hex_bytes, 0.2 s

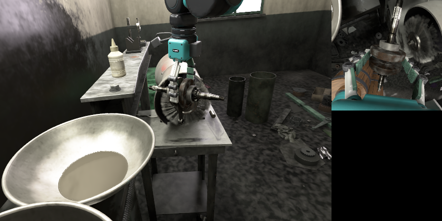R 35 229 563, -4 100 9, 53 -5 85, 91. Camera 1206, -3 46 89, 100 7 0

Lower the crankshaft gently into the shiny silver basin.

9516FF6C376D7EE8D64C3
